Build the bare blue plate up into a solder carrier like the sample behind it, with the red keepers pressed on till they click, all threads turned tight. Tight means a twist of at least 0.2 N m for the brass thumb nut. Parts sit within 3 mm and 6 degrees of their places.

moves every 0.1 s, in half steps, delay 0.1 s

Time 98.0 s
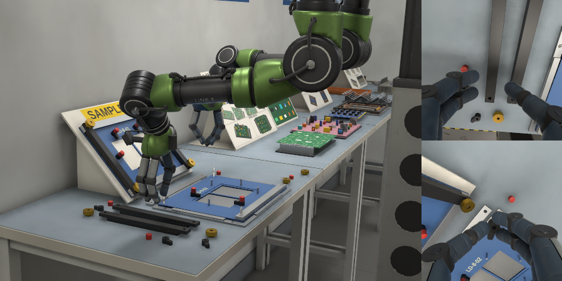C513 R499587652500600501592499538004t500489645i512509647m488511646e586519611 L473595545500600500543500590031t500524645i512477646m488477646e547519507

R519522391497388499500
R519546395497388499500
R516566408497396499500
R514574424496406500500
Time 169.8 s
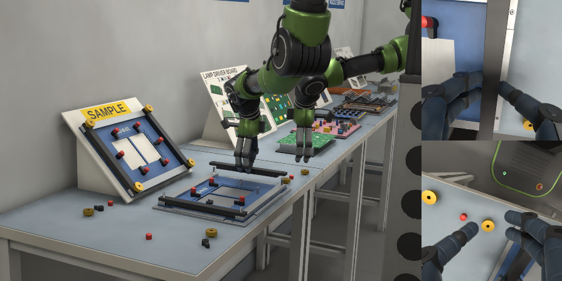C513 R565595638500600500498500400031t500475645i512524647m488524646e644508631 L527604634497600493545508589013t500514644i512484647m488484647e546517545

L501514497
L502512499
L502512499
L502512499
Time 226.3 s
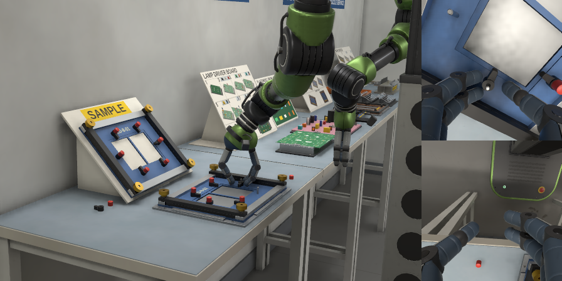C513 R592595632500600500472500404030t500476646i512523647m488523647e647499662 L521610625500600500400500497022t500521645i512481647m488483646e549517548

L501454488t500495499m500503499
L499434478t500500501i500501501m500499501
L477422453500494500500t500501501i500500501
L448416429500486500500
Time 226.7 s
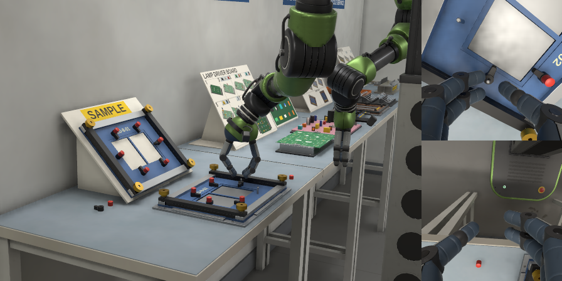C513 R592595632500600500472500404030t500476646i512523647m488523647e647499662 L521602623500600500400500497016t500517645i512483647m488485646e550518544

L414428411500480500500
L390442407500478500500m500499500
L375462407498478501500
L367476408498478501500
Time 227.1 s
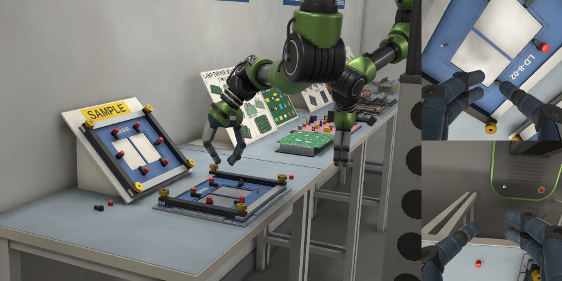C513 R592595631500600500472500404030t500476646i512523647m488523647e647499662 L508591610501600500401501487018t500518645i512483647m488483647e550519532

L362488411499478503500
L357496415499478503500
L354504418499480503500
L353510421499480503500
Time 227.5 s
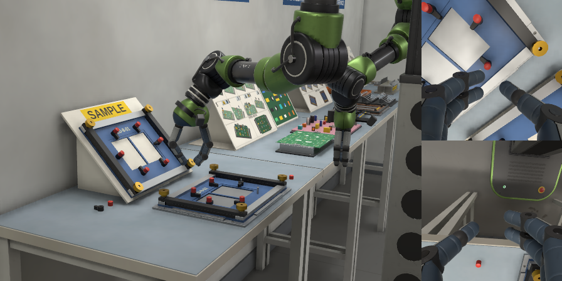C513 R592595631500600500472500404030t500476646i512523647m488523647e647499662 L486589596501600500403501475018t500518645i512483647m488483647e550519529

L353520426499478503500
L352526428499478503500
L352534433499476503500
L352540439501476502500
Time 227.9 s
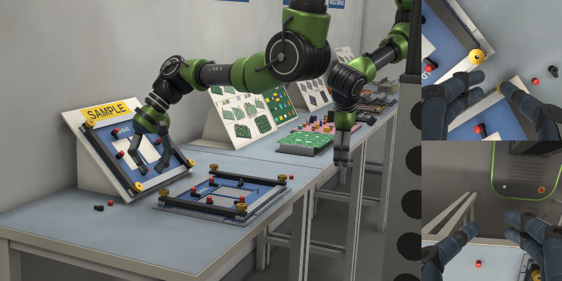C513 R592595631500600500472500404030t500476646i512523647m488523647e647499662 L462592584501600500407501464018t500518645i512483647m488483647e543519534

L365542448501478502500
L385542457501480502500
L412536469499484503500
L438528479499488503500
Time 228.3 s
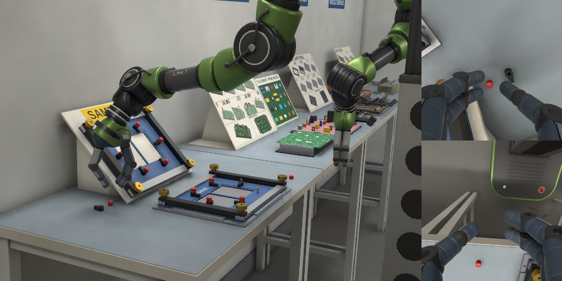C513 R592595631500600500472500404030t500476646i512523647m488523647e647499662 L441600576501600501412501453018t500518645i512483647m488483647e527515541

L465518490
L484508494
L495502498500498500500
hold
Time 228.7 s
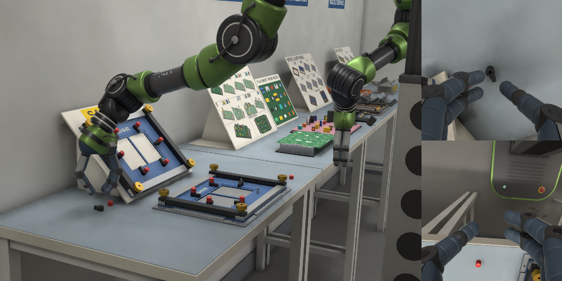C513 R592595631500600500472500404030t500476646i512523647m488523647e646499662 L435603574500600500414500449018t500518645i512483647m488483647e519511545

hold
hold
L503508497t500501500i500499500m500499500
L503520497500498500500
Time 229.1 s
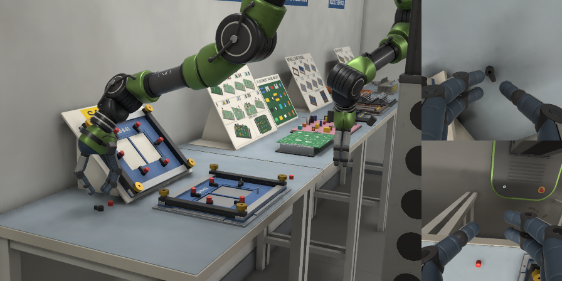C513 R592595631500600500472500404030t500476646i512523647m488523647e647499662 L434603574500600500414500449018t500518645i512483647m488483647e518511545

L505532496
L503536497501496502500
L501536497
L502534499
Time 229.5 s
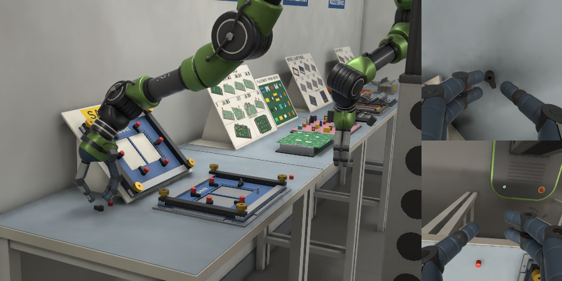C513 R592595631500600500472500404030t500476646i512523647m488523647e647499662 L435608574500600500415500447020t500519645i512482647m488482647e516510546

L502526499500500500500
L502520499
hold
hold
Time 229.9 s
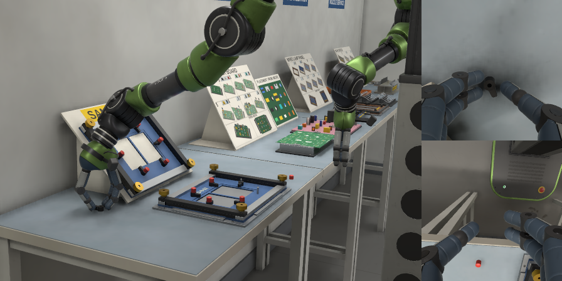C513 R592595631500600500472500404030t500476646i512523647m488523647e647499662 L435612574500600500415500447020t500519645i512482647m488482647e512508548

hold
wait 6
Lt500495500i500506500m500506500
hold
Lt500495500i500506500m500506500
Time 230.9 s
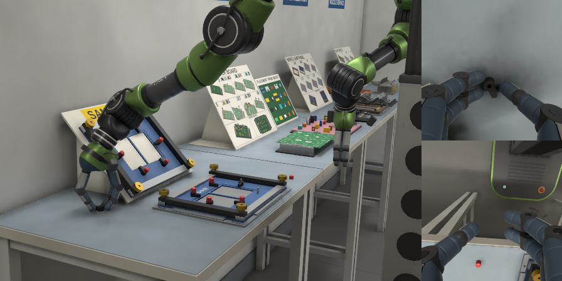C513 R592595631500600500472500404030t500476646i512523647m488523647e647499662 L435613574500600500415500447015t500517646i512485647m488484647e511507549

Lt500495500i500506500m500506500
Lt500495500i500506500m500506500
Lt500495500i500506500m500506500
L503500497t500498499i500503499m500502499
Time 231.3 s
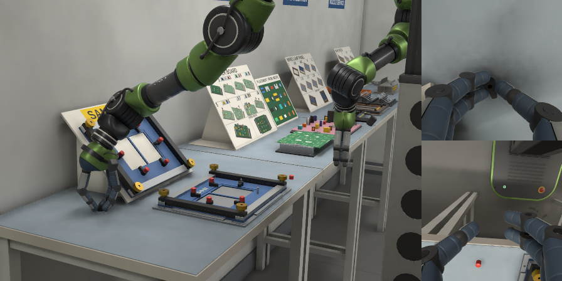C513 R592595631500600500472500404030t500476646i512523647m488523647e647499662 L435613574500600500415500447005t500512646i512490648m488490648e512507549

Lt500495497i500505497m500504497
L501494497
L501482497i500504498m500503498
L504464500
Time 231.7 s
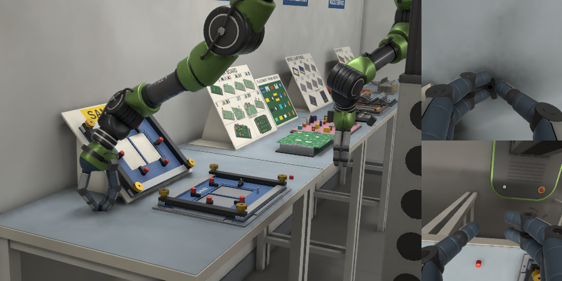C513 R592595631500600500472500404030t500476646i512523647m488523647e647499662 L435612574500600500415500447004t500512645i512491647m488491646e512507549

L512450503
L533436509
L559426520500498500500
L592426529
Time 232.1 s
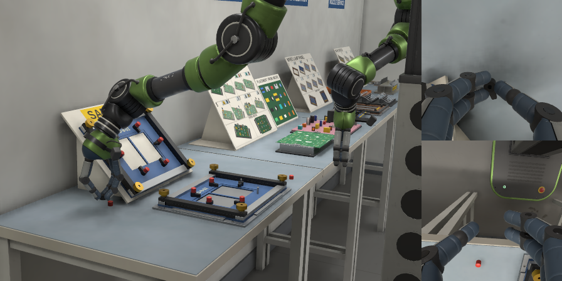C513 R592595631500600500472500404030t500476646i512523647m488523647e647499662 L438604575500600500415500447004t500512645i512491647m488490647e519511545

L620434538500496500500
L639446545
L649460549500496500500
L654472550499496498500
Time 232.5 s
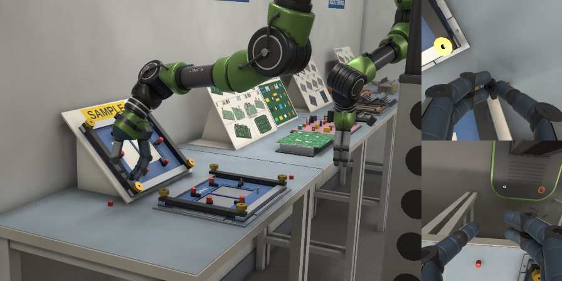C513 R592595631500600500472500404030t500476646i512523647m488523647e647499662 L456594582499600500416499446004t500512645i512491647m488490647e535517539

L656482551499496498500
L658490550501496497500
L659498552501496497500
L658506550501496497500
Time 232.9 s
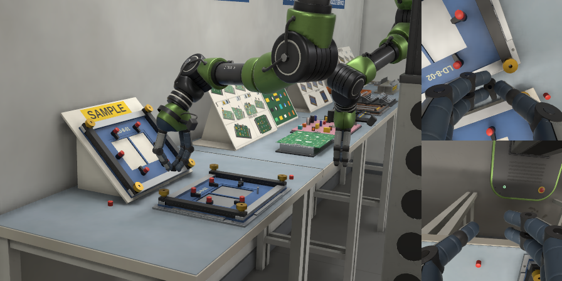C513 R592595631500600500472500404030t500476646i512523647m488523647e647499662 L481591590499600500417499444004t500512645i512491647m488490647e546519533

L656512551501496497500
L656520551502494499500
L654528552
L648538548499494498500
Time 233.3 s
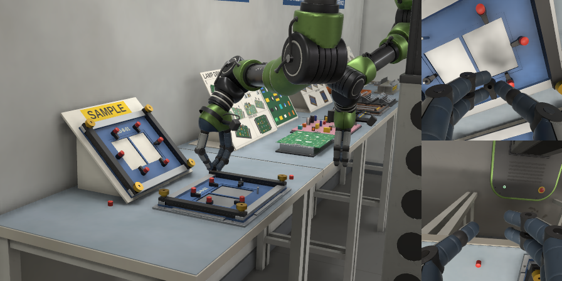C513 R592595631500600500472500404030t500476646i512523647m488523647e647499662 L506593599499600500419499442004t500512645i512491647m488490647e550519530

L633542543
L612542535499496498500
L587540527501496497500
L560530517
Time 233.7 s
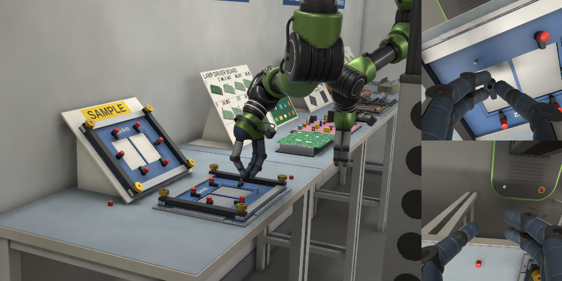C513 R592595631500600500472500404030t500476646i512523647m488523647e647499662 L527599606499600499420499440004t500512645i512490647m488490647e551519534

L533518509
hold
hold
hold
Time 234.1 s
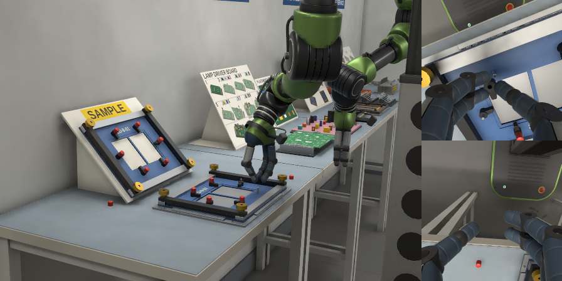C513 R592595631500600500472500404030t500476646i512523647m488523647e647499662 L533602608500600500421500439004t500512645i512491647m488490647e551519537

hold
L499500498500498500500
L499500494500494500500
L498502490500490500500
L499504487500490500500
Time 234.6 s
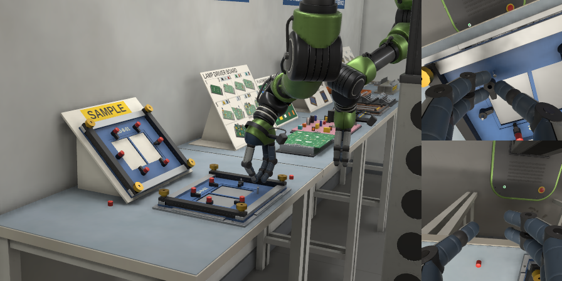C513 R592595632500600500472500404030t500476646i512523647m488523647e647499662 L533603608500600500422500438004t500512645i512491647m488490647e551519537

L500506489500492500500
L499508492
L499510494500496500500
L498512496
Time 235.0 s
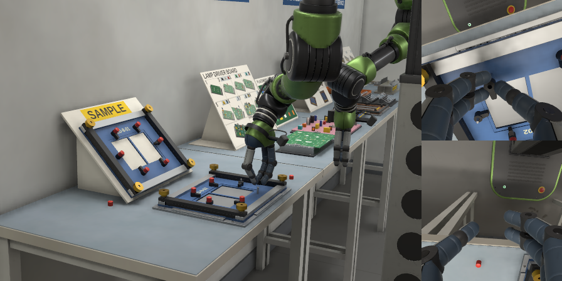C513 R592595631500600500472500404030t500476646i512523647m488523647e647499662 L533604606500600500424500434004t500512645i512491647m488490647e551519537

L499514498
L499514498
L500514500
L501514497
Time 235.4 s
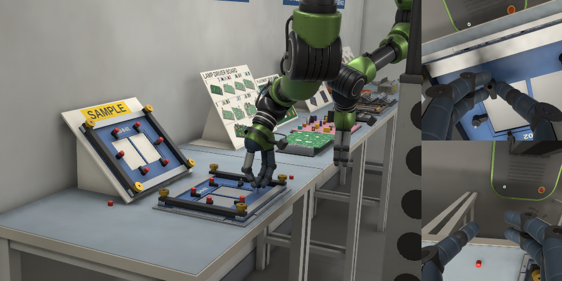C513 R592595631500600500472500404030t500476646i512523647m488523647e647499662 L532606606500600500425500434004t500512645i512491647m488490647e551519538

L501514497
L501514497
L500514500
L502516499
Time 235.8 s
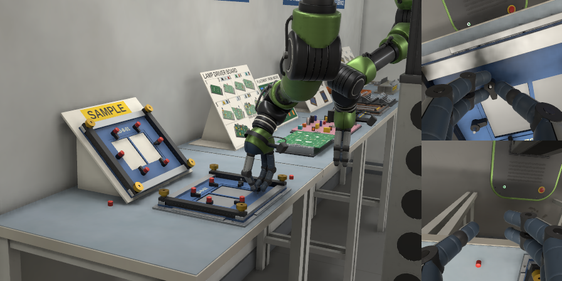C513 R592595631500600500472500404030t500476646i512523647m488523647e647499662 L532608606500600500425500434004t500512645i512491647m488491646e551518539

L502512499
L502508499
hold
hold
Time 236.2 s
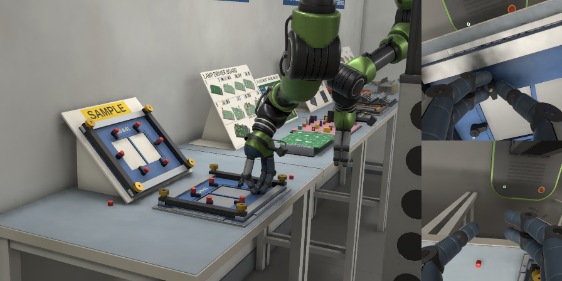C513 R592595631500600500472500404030t500476646i512523647m488523647e647499662 L533610606500600500425500434004t500512645i512491647m488491646e551518540

hold
L499500498
hold
hold
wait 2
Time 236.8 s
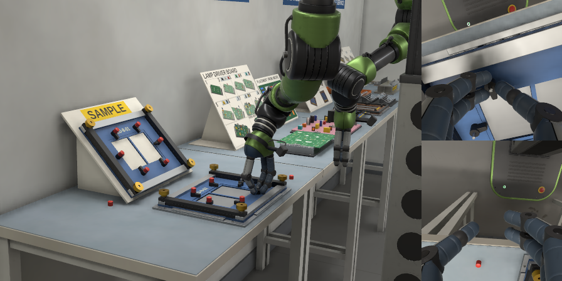C513 R592595631500600500472500404030t500476646i512523647m488523647e647499662 L533610606500600500425500434004t500512645i512491647m488491646e551518540

hold
Rt500505500i500494500m500495500 Lt500498499i500502499m500501500
L502498499t500501500i500501500m500501500
Rt500503500i500498500m500498500 Lt500502500i500498500m500498500
Rt500504499i500497499m500497499 Lt500503500i500497500m500497500
Rt500501500i500499500m500499500 Lt500503500i500496500m500495500
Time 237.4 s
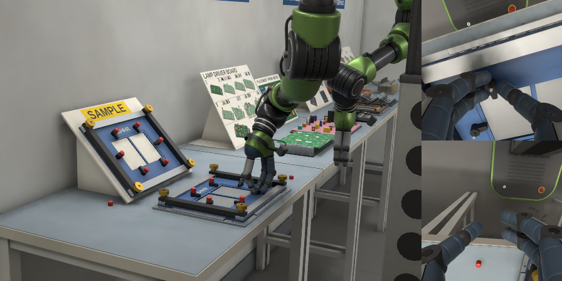C513 R592595631500600500472500404021t500480646i512519647m488519647e647499662 L533610606500600500425500434006t500514645i512491647m488490646e551518540

Rt500503499i500496499m500497499 L499500498i500496500
Lt500501500i500495500m500497500
Rt500500501i500499500m500499500 Lm500498500
R497500499t500499501 L499492498i500498500
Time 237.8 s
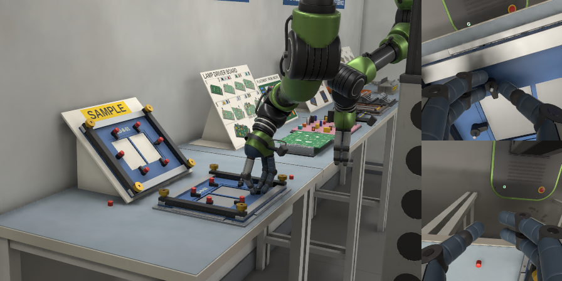C513 R592595631500600500472500404016t500483645i512516646m488517646e647499662 L533610606500600500425500434014t500517645i512486647m488486646e551518540

R495500502i500501501 L501480497m500499500
R487502506 L496460495503498501500m500499500
R481504511 L485440491505492502500
R472506517 L472432486514470502500
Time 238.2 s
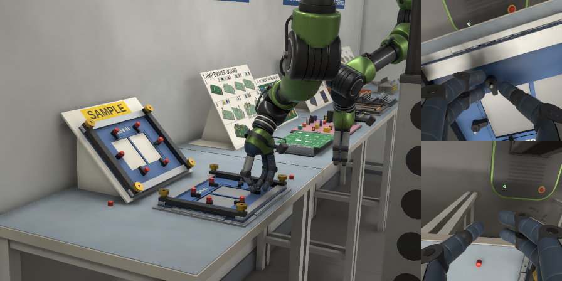C513 R592595632500600500472500404018t500482646i512517647m488517646e648499659 L532607606500600500425500434015t500517645i512484647m488485646e551518538

R466508522 L461438482526442504500
R458510528 L453452479535416504500
R449512534 L448462477538400501500
R440514542 L441468476536394497500
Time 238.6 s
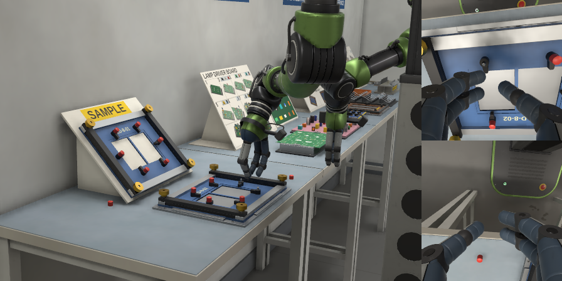C513 R586597635500600499472500404018t500482646i512517647m488517646e653501643 L527597604497599512445508417015t500517645i512484647m488484647e551519530

R429518552 L435474477532390492500
R419520560 L430478476527390488500
R411520566 L428480475526388484500
R415518564 L425482474523390483500
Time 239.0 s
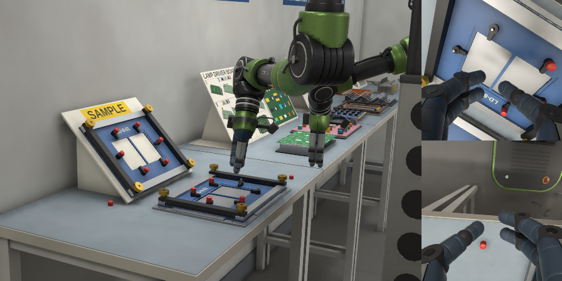C513 R576600643501600499472499404018t500482646i512517647m488517646e648507624 L517593601488596526502526404015t500517645i512484647m488484647e553519524

R426514555 L423484475521390479500
R447510539 L423486475518390477500
L421488476515388476500
L423490475512388473500
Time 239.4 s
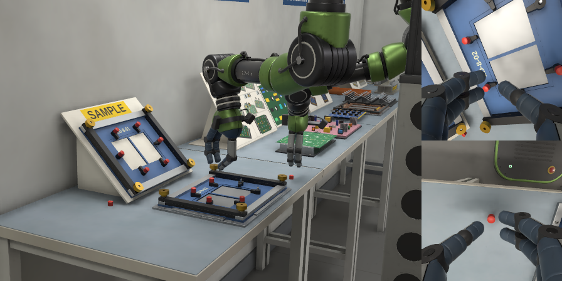C513 R563602652501600499472500404018t500482646i512517647m488517646e635513617 L504590597481594528560534427015t500517645i512484647m488484647e553519524

L421492476507390473500
L421494476504390470500
L421496476499390468500
L422498478496390467500
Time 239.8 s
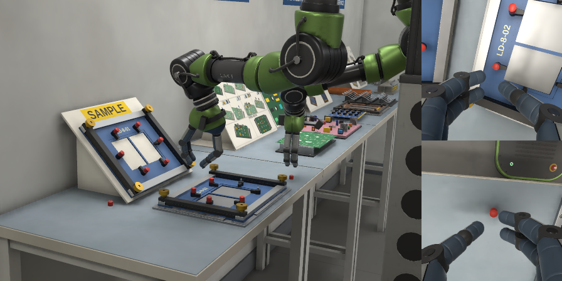C513 R562603653500600500472500404018t500482646i512517647m488517646e633513617 L491589593481596521595524480015t500517645i512484647m488484647e549519529

L424498477492392467500
L427500478490392467500
L428502477489390470500
L431504478489388476500
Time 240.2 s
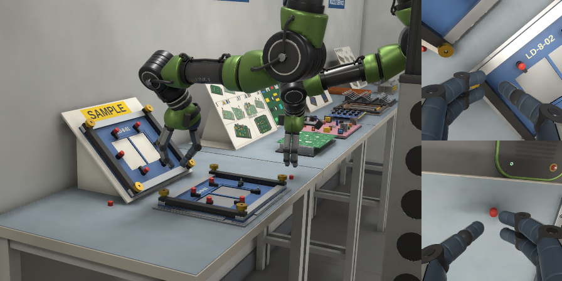C513 R561603653500600500472500404018t500482646i512517647m488517646e633513617 L479589590490599508592506539015t500517645i512484647m488484647e540518533

L433504477493386485500
L434504479497386493500
L437508478500386496500
L438510479502386499500
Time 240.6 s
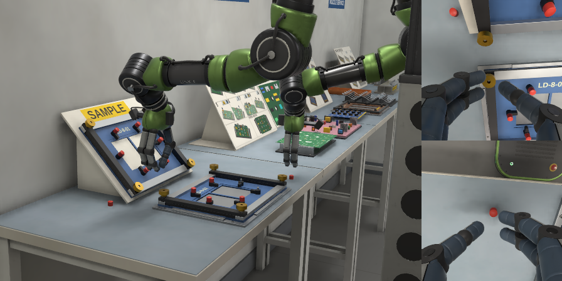C513 R561603653500600500472500404018t500482646i512517647m488517646e634513617 L467590586499600500551500586015t500517645i512484647m488484647e535517534

L441512480501386502500
L444512481499384503500
L446512482499384503500
L452512486502390504500
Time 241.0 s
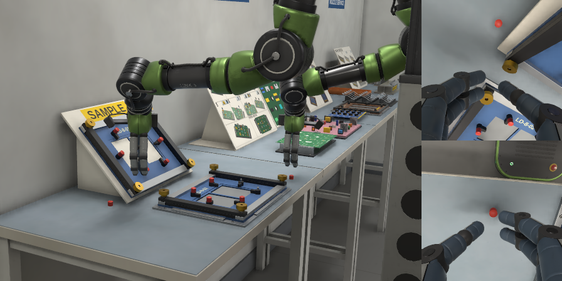C513 R562603653500600500472500404018t500482646i512517647m488517646e634513617 L457592583501600500489500599015t500517645i512484647m488484647e536518533

L459512487502400504500
L469510490502416504500
L477508493499436503500
L487506495499456503500
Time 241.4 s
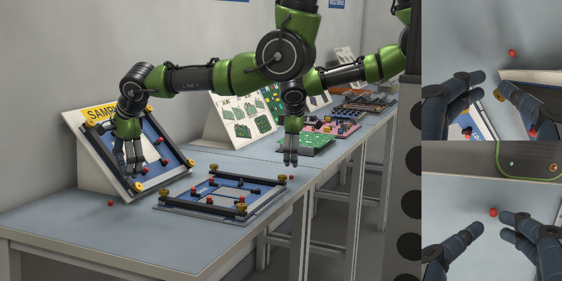C513 R561603653500600500472500404018t500482646i512517647m488517646e633513617 L450594581501600501436500577015t500517645i512484647m488484647e537518533

hold
hold
hold
hold
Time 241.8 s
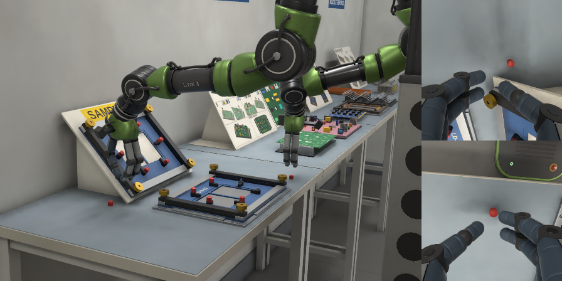C513 R561603653500600500472500404018t500482646i512517647m488517646e633513617 L448595580500600500423500563015t500517645i512484647m488484647e537518533

hold
R502508499
R502520499
R502532499
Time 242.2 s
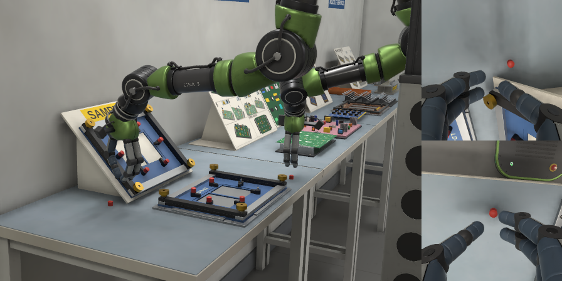C513 R562603653500600500472500404018t500482646i512517647m488517646e633513617 L448595580500600500423500563015t500517645i512484647m488484647e537518533

R502538499
R502538499
R502534499
R502526499
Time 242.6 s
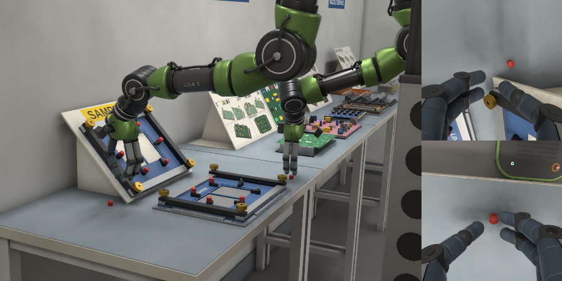C513 R562609653501600500472500404018t500482646i512517647m488517646e631514618 L448595580500600500423500563015t500517645i512484647m488484647e537518533

R500518500
R502512499
hold
R502502499
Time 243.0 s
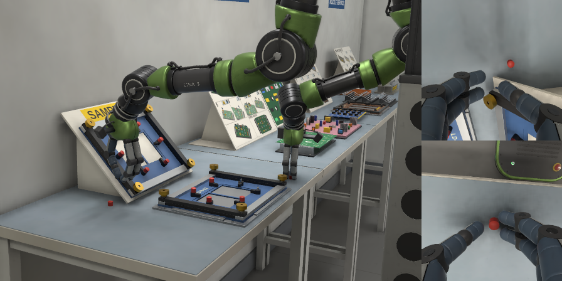C513 R562613653500600500472500404018t500482646i512517647m488517646e630515618 L448595580500600500423500563015t500517645i512484647m488484647e538518533

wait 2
Rt500506500i500494500m500496501
hold
Rt500506500i500494500m500495500
Rt500506500i500494500m500494500
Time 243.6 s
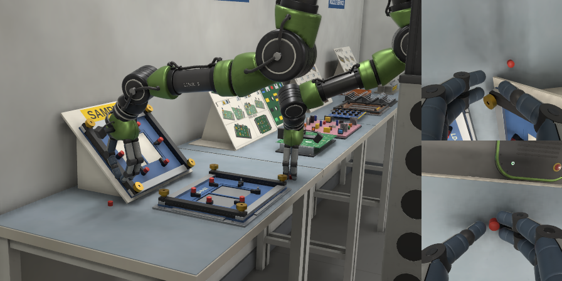C513 R562613653500600500472500404011t500486646i512513647m488515647e629515618 L448595580500600500423500563015t500517645i512484647m488484647e538518533

Rt500506500i500494500m500494500
Rt500501499i500498499m500494499
Rt500503499i500497499m500498499
Rt500506497i500495497m500497498
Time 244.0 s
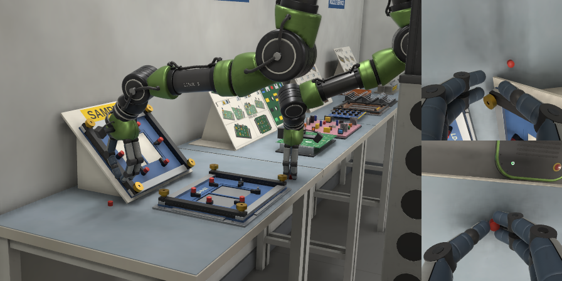C513 R562612653500600500472500404003t500489647i512510648m488510648e629515618 L448595580500600500423500563015t500517645i512484647m488484647e537518533

R502492499t500506498i500495498m500498499
R501480497
R487464486501494502500m500497499
R462452469500484500500
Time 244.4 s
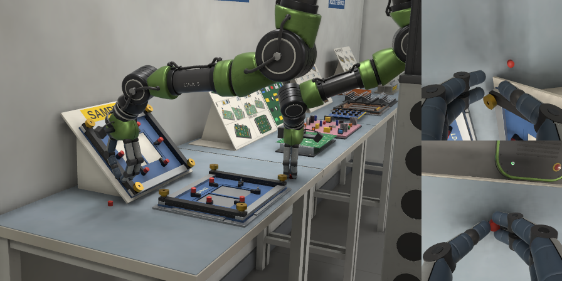C513 R562612653500600500472500404002t500490646i512509647m488510647e630514618 L448595580500600500423500563015t500517645i512484647m488484647e537518533

R432450447500472500500
R406456428500462500500
R388468412500454500500
R380478403498450501500
